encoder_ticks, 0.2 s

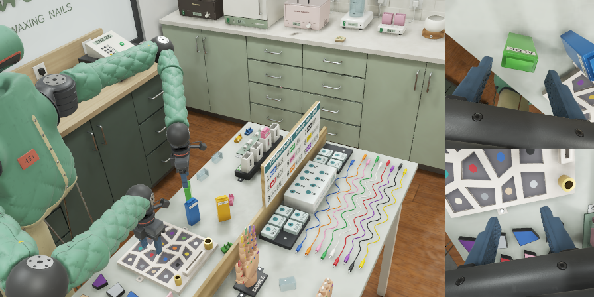R joints 93 30 -115 129 -104 70 23, 513 -21 149, 0 0 -100, 98 -21 0, 50. L joints 80 77 -105 137 69 -75 84, 479 348 139, 0 0 -100, 35 -94 0, 66. Torso joints 828. Base. Camera 1162 -902 1246, -31 76 -57, 94 32 -9
3111,2395,734,3519,869,2845,2308,50,2959,2919,854,3612,2838,1192,3008,66,828,0,0,2048

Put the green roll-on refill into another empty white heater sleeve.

3111,2395,734,3519,870,2845,2308,50,2955,2918,853,3609,2835,1195,3010,66,828,0,0,2048
